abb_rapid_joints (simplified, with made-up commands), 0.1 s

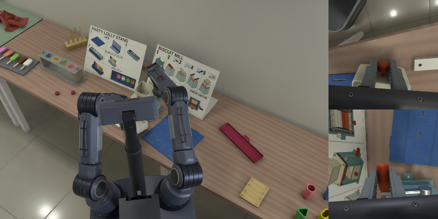R joints -13 61 -8 50 -30 81 148, 628 -190 118, -6 -30 -95, -77 62 -15, 20. L joints -32 47 -18 95 -8 46 147, 480 63 71, 0 0 -100, 85 53 0, 20. Torso joints 499. Base. Camera -629 -35 1468, 66 -7 -75, -12 -99 -1
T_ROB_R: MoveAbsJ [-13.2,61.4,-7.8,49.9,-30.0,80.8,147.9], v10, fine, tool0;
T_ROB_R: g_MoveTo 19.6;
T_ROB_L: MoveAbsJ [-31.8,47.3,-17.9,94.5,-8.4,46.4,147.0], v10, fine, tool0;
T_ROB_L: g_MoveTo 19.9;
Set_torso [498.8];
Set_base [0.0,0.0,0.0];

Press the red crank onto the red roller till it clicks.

T_ROB_R: MoveAbsJ [-13.2,61.3,-7.8,49.9,-30.0,80.9,147.8], v10, fine, tool0;
T_ROB_R: g_MoveTo 1.5;
T_ROB_L: MoveAbsJ [-31.4,47.5,-17.8,94.9,-8.1,45.5,146.7], v50, fine, tool0;
T_ROB_L: g_MoveTo 0.0;
